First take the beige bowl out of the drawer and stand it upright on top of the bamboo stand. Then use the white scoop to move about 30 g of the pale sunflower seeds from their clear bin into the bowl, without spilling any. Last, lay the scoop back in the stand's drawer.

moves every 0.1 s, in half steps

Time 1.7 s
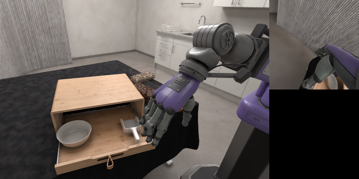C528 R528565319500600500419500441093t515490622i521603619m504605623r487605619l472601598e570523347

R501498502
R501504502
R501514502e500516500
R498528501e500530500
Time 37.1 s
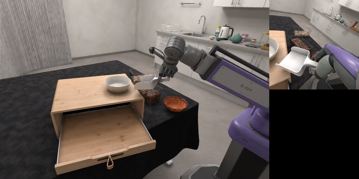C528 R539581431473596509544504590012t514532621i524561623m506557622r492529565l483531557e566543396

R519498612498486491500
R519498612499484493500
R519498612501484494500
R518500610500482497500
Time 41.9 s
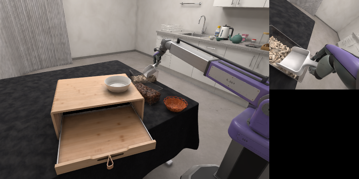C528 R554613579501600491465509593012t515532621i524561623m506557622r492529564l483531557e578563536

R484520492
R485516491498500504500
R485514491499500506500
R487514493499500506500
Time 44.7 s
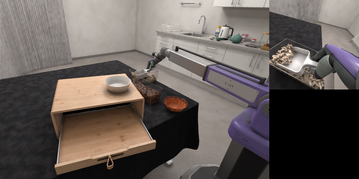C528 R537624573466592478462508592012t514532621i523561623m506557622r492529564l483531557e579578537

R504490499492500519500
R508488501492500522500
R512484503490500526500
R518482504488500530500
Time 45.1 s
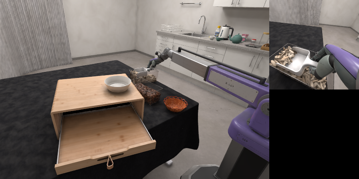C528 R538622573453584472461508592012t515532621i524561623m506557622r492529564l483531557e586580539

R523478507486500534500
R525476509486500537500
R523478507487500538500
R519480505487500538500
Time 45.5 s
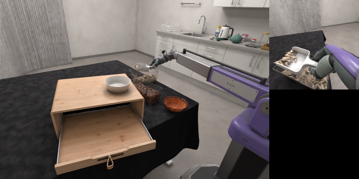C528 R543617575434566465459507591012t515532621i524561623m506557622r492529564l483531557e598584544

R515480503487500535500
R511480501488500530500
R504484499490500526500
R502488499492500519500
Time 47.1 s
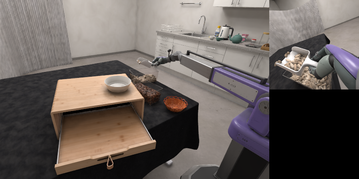C528 R547611576424551461458506590012t515532621i524561623m506557622r492529564l483531557e606586547

R518480506514498463500
R515480503514500463500
R511482501514500463500
R508486501514500463500
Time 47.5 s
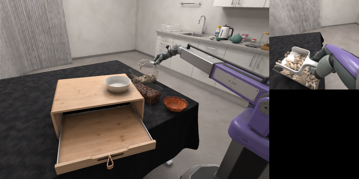C528 R551608578441573467459508591012t515532621i524561623m506557622r492529564l483531557e603573546

R503486500514500463500
R499488498514500463500
R495492497514500463500
R489502493514500463500
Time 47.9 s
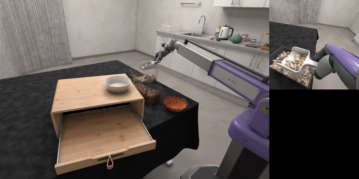C528 R552607579462589475461509592012t515532621i524561623m506557622r492529564l483531557e594564543

R487516493513500467500
R483530491511500471500
R485540491508500478500
R488540491505498486500
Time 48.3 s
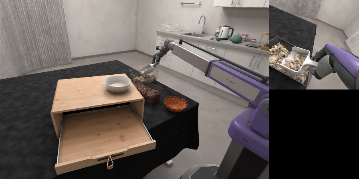C528 R550613578482597483464510593012t515532621i524561623m506557622r492529564l483531557e583565539

R488536491502500493500
R484528492502500496500
R483518491
R484514492
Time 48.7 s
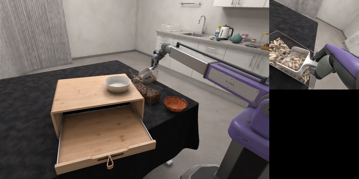C528 R547620577486598484464510593012t515532621i524561623m506557622r492529564l483531557e579570538

R485512491501500502500
R485510491500500503500
R485506491498500504500
R487506493498500504500
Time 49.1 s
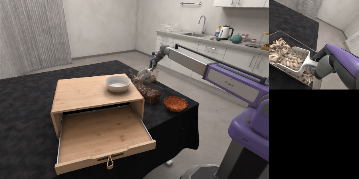C528 R544623575484597483464510593012t515532621i524561623m506557622r492529564l483531557e577573537

R487506493499500506500
R487504493499500506500
R487504493498500507500
R487504493496500508500
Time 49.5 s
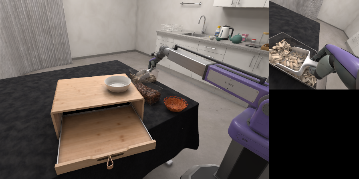C528 R541624574481596482463510592012t515532621i524561623m506557622r492529564l483531557e576575536

R488502494498500507500
R488500494498500507500
R489498493498500507500
R492494493496500508500
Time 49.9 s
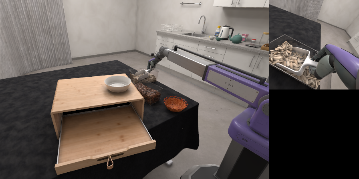C528 R539625574476595480463510592012t515532621i524561623m506557622r492529564l483531557e576576536

R492494493497500510500
R493494495497500510500
R498494497496500511500
R499492498495500514500
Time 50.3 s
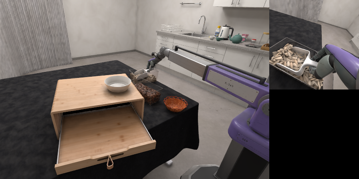C528 R538624573470593478462510592012t515532621i523561623m506557622r492529564l483531557e578577537

R502494499495500517500
R504494499492500519500
R508492501492500522500
R510488503490500523500
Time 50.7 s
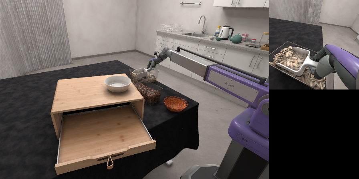C528 R538623573458587473461509591012t515532621i524561623m506557622r492529564l483531557e584579539

R515482503488500527500
R521478507489500531500
R523476507487500535500
R526478507486500537500t503519493
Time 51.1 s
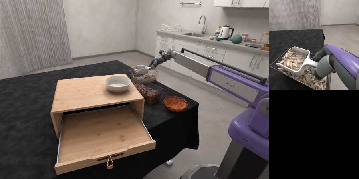C528 R541619574441573466459508591012t515532621i524561623m506557622r492529564l483531557e594582543

R522478506486500537500
R517480505486500537500
R512480503487500533500
R508484501489500529500
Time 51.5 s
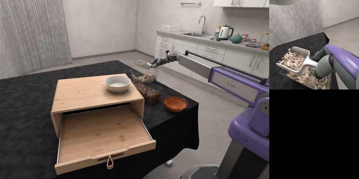C528 R545614576425552460457507590012t515532621i524561623m506557622r492529564l483531557e604588547

R503488498492500522500
R502490499494500515500
hold
hold
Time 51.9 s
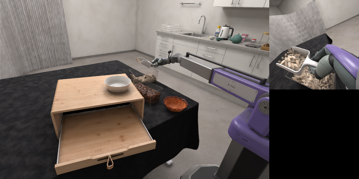C528 R545612576419541458456506590012t515532621i524561623m506557622r492529564l483531557e606591548

hold
hold
hold
hold
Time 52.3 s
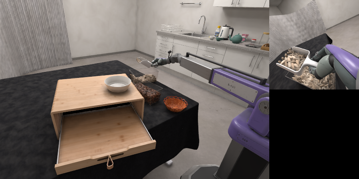C528 R545612576419541458456506590012t515532621i524561623m506557622r492529564l483531557e606591548

R498502497502500493500
R496506495506500485500
R493510495509500475500
R493512495511500469500
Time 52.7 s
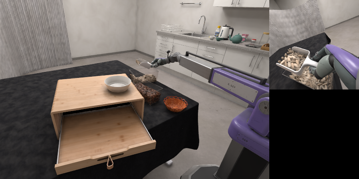C528 R544614576424551459457507590012t515532621i524561623m506557622r492529564l483531557e604589547

R491514495513500465500
R491514495514500463500
R489512493516500462500
R488510491516500465500
